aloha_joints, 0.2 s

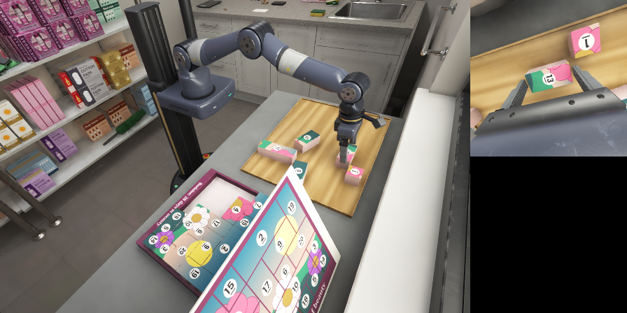R joints 5 78 21 1 73 -5, 767 -61 56, 14 0 -99, 0 -100 0, 95. Torso joints 556. Base. Camera 845 -746 653, -46 56 -69, 83 56 -10
[0.090, 1.353, 0.373, 0.013, 1.272, -0.095, 0.86, 0.556, 0.000, 0.000, 0.000]

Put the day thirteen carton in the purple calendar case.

[0.090, 1.355, 0.382, 0.012, 1.259, -0.094, 0.86, 0.556, 0.000, 0.000, 0.000]
